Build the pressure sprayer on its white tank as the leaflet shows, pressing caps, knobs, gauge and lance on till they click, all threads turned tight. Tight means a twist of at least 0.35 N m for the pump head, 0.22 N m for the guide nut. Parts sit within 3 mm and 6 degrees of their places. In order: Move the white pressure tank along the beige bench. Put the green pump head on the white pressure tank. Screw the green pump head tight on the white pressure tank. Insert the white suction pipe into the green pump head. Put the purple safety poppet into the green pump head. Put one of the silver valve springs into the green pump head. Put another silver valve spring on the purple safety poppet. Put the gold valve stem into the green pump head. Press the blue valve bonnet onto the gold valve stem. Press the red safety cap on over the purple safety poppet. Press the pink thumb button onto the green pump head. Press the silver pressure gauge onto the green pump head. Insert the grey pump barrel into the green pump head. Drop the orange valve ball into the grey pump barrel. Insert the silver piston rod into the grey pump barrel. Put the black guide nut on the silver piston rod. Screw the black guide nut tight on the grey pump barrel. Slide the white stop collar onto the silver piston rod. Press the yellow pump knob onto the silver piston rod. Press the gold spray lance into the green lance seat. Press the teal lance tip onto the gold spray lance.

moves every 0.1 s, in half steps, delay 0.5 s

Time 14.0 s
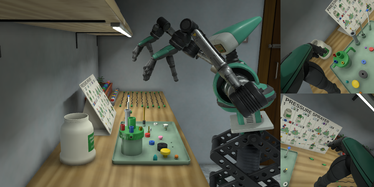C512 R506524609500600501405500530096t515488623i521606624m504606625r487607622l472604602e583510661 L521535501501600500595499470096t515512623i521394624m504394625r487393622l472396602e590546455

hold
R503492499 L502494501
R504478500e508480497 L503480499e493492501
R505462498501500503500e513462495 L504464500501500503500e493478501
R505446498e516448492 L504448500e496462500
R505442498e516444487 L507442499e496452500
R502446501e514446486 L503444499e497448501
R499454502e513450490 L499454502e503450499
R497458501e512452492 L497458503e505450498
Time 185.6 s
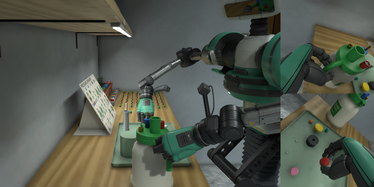C512 R511594521499600500506500400019t515529624i524563626m506563625r490540557l479540552e562521604 L521575420490559580596483524021t515471624i524436626m506435625r490459566l478461560e624513359

R508440406498462499500e432496423
R506438405498464499500e436490418
R507438408498464499500e440486409
R506436407500464500500e447482403
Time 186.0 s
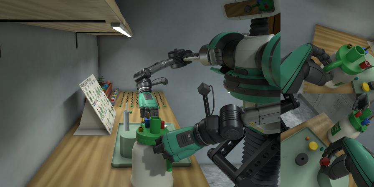C512 R513582502500600500532500405019t515529624i524563626m506563625r490541557l478541551e548521593 L521575420490559580596483524021t515471624i524436626m506435625r490459566l478461560e624513359

R506438405500462500500e453482394
R507442403500462500500e460482386
R505446403497466501500e469480386
R506452405497472501500e480478390
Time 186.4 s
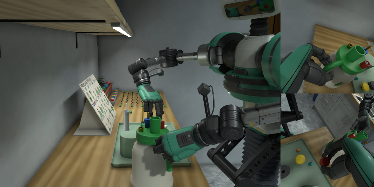C512 R515570483500600500555500417019t514529624i524563626m506563625r490542556l478542551e534519577 L521575420490559580596483524021t515471624i524436626m506435625r490459566l478461560e624513359

R504476426
R504498452500494500500 L500498500
R500510478
hold
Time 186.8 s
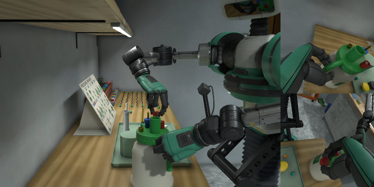C512 R516558463500600500575500434019t514529624i524563626m506563625r490542556l478542551e526515554 L521575420490559580596483524021t515471624i524436626m506435625r490459566l478461560e624513359

R500502500
hold
hold
hold
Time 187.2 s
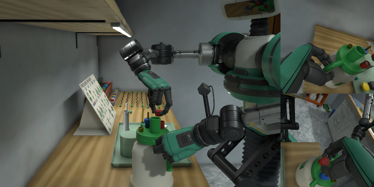C512 R517556452500600500580500439019t514529624i524562626m506563625r490542556l478542551e525514542 L521575420490559580596483524021t515471624i524436626m506435625r490459566l478461560e624513359

Lt500495500i500506500m500505500
Rt503514496r499501500
Lt500495500i500501500m500505500
Lt500499500i500502499m500501500
Lt501487496i499508498m499505498r500500499l501500499
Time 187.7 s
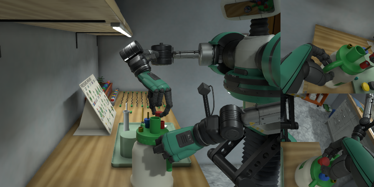C512 R517556452500600500579500439019t514529624i524562626m506563625r490542556l478542551e525515542 L521575420490559580596483524021t515471624i524436626m506435625r490459566l478461560e624513359

Lt503475490i498515495m499511495r500500497l501500497
Lt504467484i497518493m499515492
Lt504468485r500500497l501499497
Lt504468485i496519492m499515492r500500497l501499497
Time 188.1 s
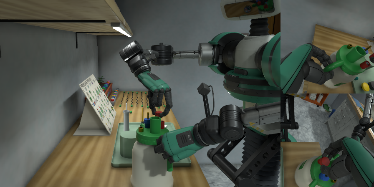C512 R517556452500600500579500439019t515529624i524563626m506563625r490543556l478542551e525515542 L521575420490559580596483524015t515469625i524438626m507439626r490459566l478461560e624513359

Li496518493m499515493
Lr500500497l500500498
hold
Lr500499497l500500498
hold
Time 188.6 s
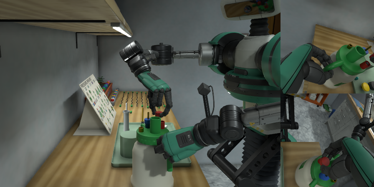C512 R517556452500600500579500439019t515529624i524563626m506563625r489543556l478542551e525515542 L521575420490559580595483525011t515466624i525440626m506440625r490460562l479461556e624513359

hold
L501498503r500499498l500499499
hold
hold
hold
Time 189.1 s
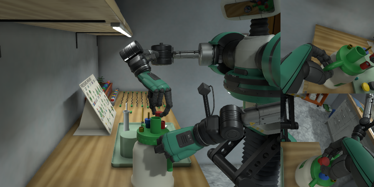C512 R517556452500600500579500439019t515529624i524563626m506563625r489543556l478542551e525515542 L521575420490559580596483524011t515466624i525440626m506440625r490459558l479460552e624513359

R509504499490500509500
R516508498480500518500t501514496
R520510499474502522500
R520510499477502519500
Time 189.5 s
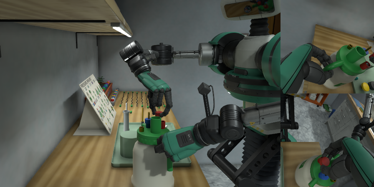C512 R517556452500600500579500439019t515529624i524563626m506563625r489543556l478542551e525515542 L521575420490559580596483524011t515466624i525440626m506440625r490458556l478459551e624513359

R513510499485500511500
R504510500
R499508497
R497504497500500500500
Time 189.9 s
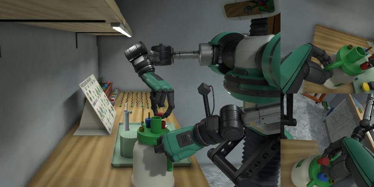C512 R519557451491599489579501439019t515529624i524563626m506563625r489543556l478542551e525516549 L521575420490559580596483524011t515466624i525440626m506440625r490458556l478459551e624513359

R495502496
R495502496502500501500
R493502495509500493500 Li496519492r500499499l500499500
R494502493519500484500e495486455
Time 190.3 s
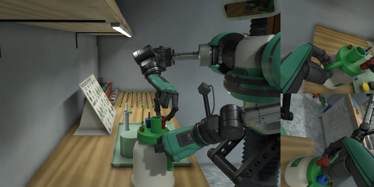C512 R521559450486597482579500439019t515529624i524563626m506563625r489543556l478542551e526518552 L521575420490559580596483524011t515466624i525440626m506440625r490458556l478459551e624513359

R494500493526500478500
R496500494525500480500
R499500497518500488500 L501500503
hold
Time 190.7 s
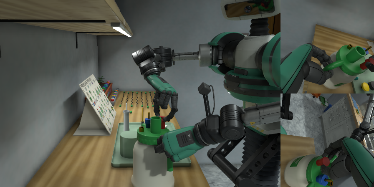C512 R520560449486598483579501439019t515529624i524563626m506563625r489543556l478542551e526518551 L521575420490559580596483525011t515466624i525440626m506440625r490458556l478459551e624513359

hold
hold
hold
hold
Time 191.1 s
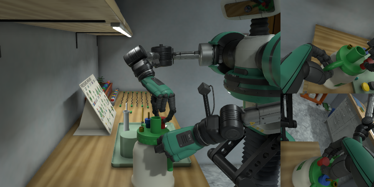C512 R519560449500600501579500439019t515529624i524563626m506563625r489543556l478542551e525516540 L521575420490559580595483525011t515466624i525440626m506440625r490457556l478458551e624513359

Rt503529489i497484494m499487494r500500501l501499501
R500500500t507546474i496474488m499477488l501499502
R500506500t509555461i495468483m498472483l500500501
R500510500i496467483
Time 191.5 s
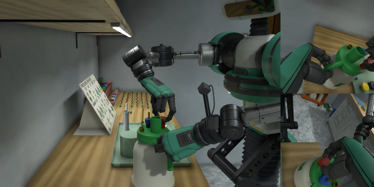C512 R520560449500600501579501439019t515529624i524563626m506563625r489543556l478542551e525516540 L521575420490559580595483525011t515466624i525440626m506440625r490457556l478458551e624513359

R500514500i497466482m502473484r500501499l500500499
R498516499t508553462m499472483
R498520499
R499524502
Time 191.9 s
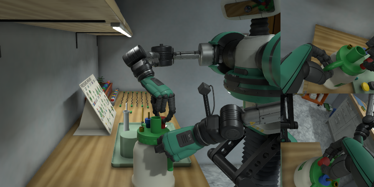C512 R520560449500600501579501439016t516531624i521563626m503561625r490543557l478541552e525516540 L521575420490559580595483525011t515466624i525440626m506440625r490457556l478458551e624513359

R499530502i494468483m498471482
R499534502
hold
hold
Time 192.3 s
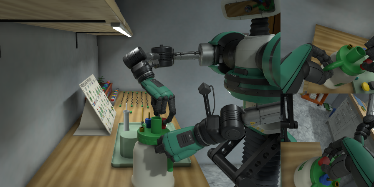C512 R520561449500600501579501439016t515532623i525562625m506562625r490543556l478541551e525517540 L522575420490560580595483525011t515466624i525440626m506440625r490457556l478458551e624513359

hold
R497518503t504532486i497483494m499484493 Lt503483494i498510497m500508497
R497506503t500501500i500499500m500499500 Lt500499500i500500501m500501500
R497504501t500499500i500501500m500501500 Lt500501500i500499500m500499500
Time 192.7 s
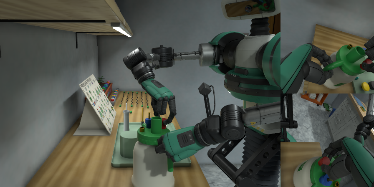C512 R520562449500600500579500439016t515531623i524562625m506562624r490543556l478541551e525517540 L522575420490560580595483525011t515466624i525440626m506440625r490457556l478458551e624513359

R497504501t500499500i500501500m501501500 Lt500501500i500499500m500499500
R499500502t500499500i499501500m500502500 Lt500501499i500498499m500498499
R499492502t500498500i499502500m500502500 Lt500502499i500497499m500497499
R500482500t500494500i499506499m500507500r500498503l500500502 Lt500503500i500497500m500497500
R501474503t500495500i499506499m500507500r500499504l500499503e499482502 Lt500502500i500498500m500499500
R503466514t500498501i500504500m500504501r500498506l501497504e499478517 Lr500501504l501502502
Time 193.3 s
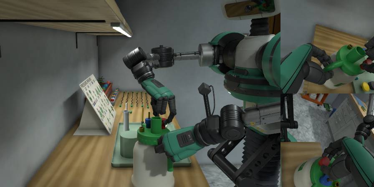C512 R520562449500600501579501439020t515529624i525564626m506563625r490543556l478541551e525517540 L522575420490559580595483525014t515468624i525439626m507439625r490457556l478458551e624513359

R505464535i500500501m500499500r500500504l501498505 Ll501502503
R509486567i500499500r500501503l501500503 Li499500500m500500501r500502507l501502506
R512514593r500500502l500501503 Lt501500501
R511540606500506500500l500500502e519518607 Lr500500503
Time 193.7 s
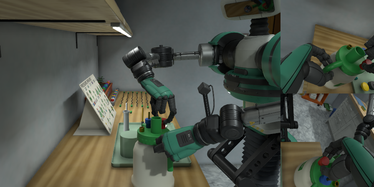C512 R519560449500600501579501439029t515524624i524568625m506569625r490542558l478541552e525516540 L521575420490559580596483524021t514471624i525435626m507435625r490457556l478458551e624513359

R507550604500512500500r500499501e527516608 Lr500500502l500500502
R506558602501516498500r500499501l501500501e536520603 Lr500500502l500500502
R503562598501516498500e542524597
R500562595501518498500r500499501e549522591 Lr500500501
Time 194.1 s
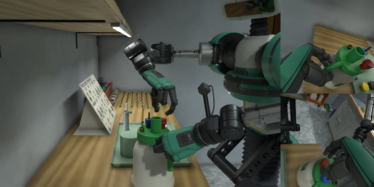C512 R521555458499600501579501439031t515524625i523570625m506570625r490542563l478539557e526515552 L521575420490559580596483524021t514471624i524435626m507435625r490459562l479461556e624513359

R498566594503518499500e552518584
R497566596502518501500r500500501e555514577
R496564595500518500500e557510571 L500500500
R495560597500518500500
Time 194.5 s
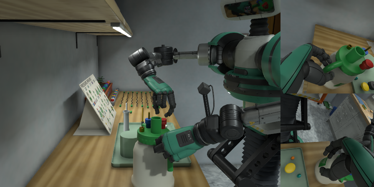C512 R522564477499600501575501434031t515524625i523570625m506570625r490541565l478539559e530518568 L521575420490559580596483524021t515471625i524435626m507435626r490459565l479461559e624513359

R497558598500518500500
R498554601502518501500
R501550602503518499500
R505546604503516499500
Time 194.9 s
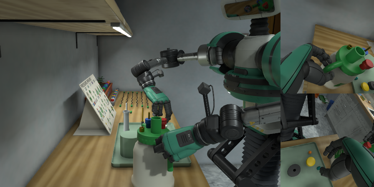C512 R521577496500600501566501425031t515524625i523570625m506570625r490540566l479539559e541521586 L521575420490559580596483524021t515471625i524435626m507435626r490459565l479461559e624513359

R508544601500516500500
R506544574500512500500
R504540543
R502524516
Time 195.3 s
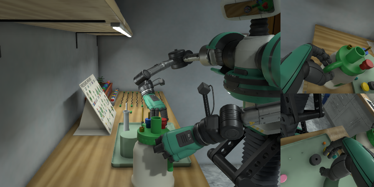C512 R520591519500600501554501416031t515524625i523570625m506570625r490540566l479539560e557522601 L521575420490559580596483524021t515471625i524435626m507435626r490459565l479461559e623513359

R500508504
hold
hold
R504508500t500501499i500499500m500499500 L504498500
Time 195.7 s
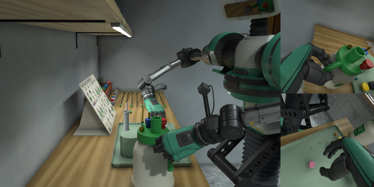C512 R521599535500600501546501411031t515524625i523570625m506570625r490540566l479539560e566521606 L521575420490559580596483524021t515471625i524435626m507435626r490459565l479461559e623513359

R507516499499502502500t501507499i500498500m500498500r500500499 L506498500503502499500
R511524500t500501500i500499500m500499500r500499500
R511526500497500501500t501508498i500497499m500497499r500500499l500500499
R509528499t500497500i500500501m500501500r500500501l500499500
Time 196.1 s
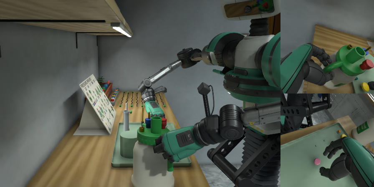C512 R522602537500600501546501411031t515524625i523570625m506570625r490540566l479539560e566522607 L521575420490559580596483524021t515471625i524435626m507435626r490459565l479461559e623513359

R506530500i500501501
R502526501t499495501l500500501
R500518500
hold
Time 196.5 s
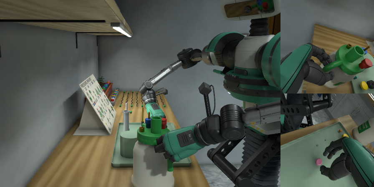C512 R523605537500600501545501411026t515528624i523568625m506568625r490540566l479539559e567522607 L522574420491559581596483523021t515471625i524435626m507435626r490459565l479461559e624512359

hold
Rr500500499
hold
R500500500
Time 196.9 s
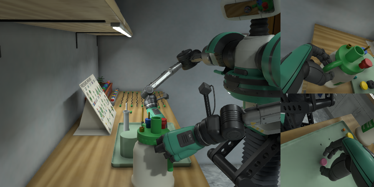C512 R524611537500600500545500411029t515525624i523569626m506569625r490540567l479539560e566524606 L522574420491559581596483523021t515471625i524435626m507435626r490459565l479461559e624512359

Rt500505500i500494499m500495500
Rt500511500m500490500
Ri500494500
Rt500504500i500496500
Ri500500499m500499499
Rt501508497i500498499m500497498r500500499l501500498
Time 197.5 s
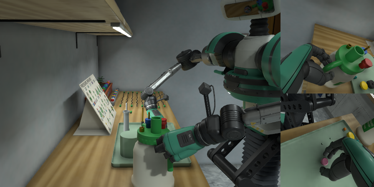C512 R524612537500600500545500411029t515525624i523569626m506569625r490540566l478539560e566524606 L522574420491559581596483523021t515471625i524435626m507435626r490459565l479461559e624512359

Rt501514496i499496499m500495498r500500497l501500497
Rt501514495i499494498m500493497
R499486493t501513496i499493498m500492497r500500497l501500497
R497464481r500500497e496484500
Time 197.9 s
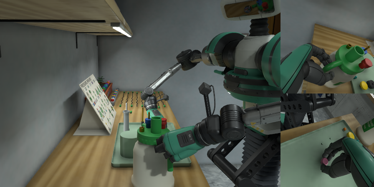C512 R524612537500600500545500411016t515531625i524563625m506561625r490540566l478539560e566524606 L522574420491559581596483523021t515471625i524435626m507435626r490459565l479461559e624512359

R490444461500504500500l500500498e487486495
R483436437500512500500r500500497l500500498
R481436421501516498500
R479438414500518500500r500501497l500501498 Li500501500
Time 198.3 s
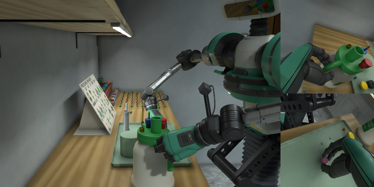C512 R524611537500600500545500411014t515533624i524563625m506562625r490540563l479539557e566524606 L522574420491559581596483523021t515471625i524435626m507435626r490459565l479461559e624512359

R480438412500516500500
R481440410500516500500
R481438410500518500500r500501499l500501498
R483438411499518502500e452488463
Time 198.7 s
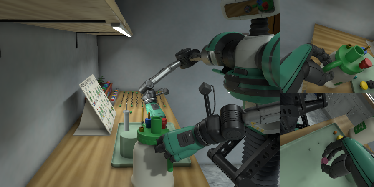C512 R521599526500600500540500408014t515533624i524563625m506561625r490540559l479539554e562522604 L522574420491559581596483523021t515471625i524435626m507435626r490459565l479461559e624512359

R484436411499518502500e453486461
R486436412500516500500r499501499l500501499e451482456
R486436412498518499500
R485434414498518499500 Li500501499
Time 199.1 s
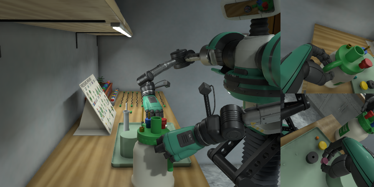C512 R517587508500600501528501404014t515533624i524563625m506561625r490541557l478540552e553522598 L522574420491559581596483523021t515471625i524435626m507435626r490459565l479461559e624512359

R487434415499518502500
R487434415500516500500
R487434415500516500500e459466436
R485434414500518500500
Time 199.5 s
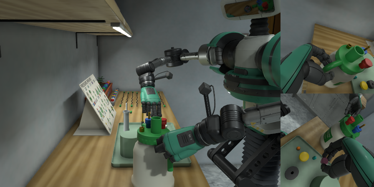C512 R515575492500600501519501402014t515533624i524563625m506561625r490542556l478542551e546520592 L522574420491559581596483523021t515471625i524435626m507435626r490459565l479461559e624512359

R485434414499518502500 Li499501500
R485436414499518502500
R486448423497514501500
R489470442497510501500
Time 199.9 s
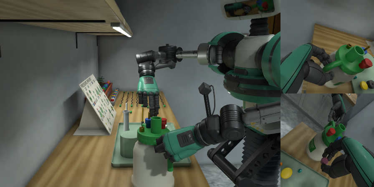C512 R512560472501600501505500400014t515533624i524563625m506561625r490542556l478542550e534514576 L522574420491559581596483523021t515471625i524435625m507435626r490459565l479461559e624512359

R494492467500506500500
R498502488e497492486 Li500501500
R501506498
hold
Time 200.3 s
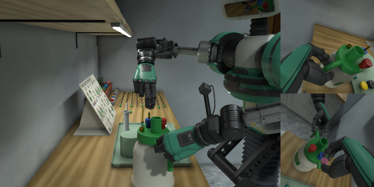C512 R509548455500600500493500400014t515533624i524563625m506561625r490542556l478542550e528507561 L522574420491559581596483523021t515471625i523435625m507435626r490459565l479461559e624512359

R500502500 Li501500500
hold
hold
hold
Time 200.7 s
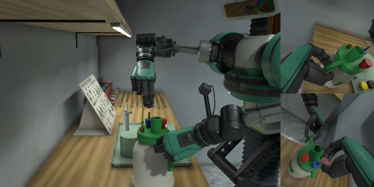C512 R508548451501600501491501400014t515533624i524563625m506561625r490542556l478542550e527506557 L522575420491559581596483523021t515471625i523435625m507435626r490459565l479461559e624512359

Lt500494500i500505500m500506500
Li500501500
Lt500494500m500506500
Lt500493498i499504499m499504498
Lt502481493i498510497m499509495r500500498l500500498
Lt503470486i497516495m499515492r500500497l501500497
Lt504467484i498516494m499517491
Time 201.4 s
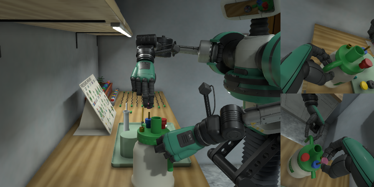C512 R508548451500600500491500400014t515533624i524563625m506561625r490542556l478542550e527506557 L522574420491559581596483523019t515470625i524436626m507436626r490459565l479461559e624512359

Li498516494r500500497l501499497
Lr500500497
Ll500500498
Lr500500497l500500498
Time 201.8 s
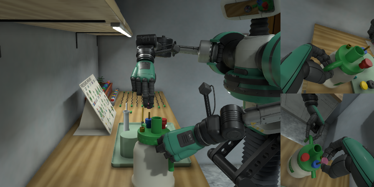C512 R508548451500600500491500400014t515533624i524563625m506561625r490542556l478542550e527506557 L522575420491559581596483523011t515466624i523439625m507440625r490459564l479461558e624512359

R501500503
R503504503 Lr499499497l500499498
R506508502
R506512502
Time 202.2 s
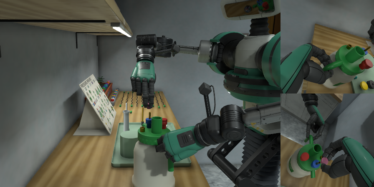C512 R508548451500600500491500400014t515533624i524563625m506561625r490542556l478542550e527506557 L522574420491559581596483524011t515465624i524439625m508440625r490459560l479460555e624512359

R502512501 Lr500499499l500499499
R500512500
R500510500
R502508501
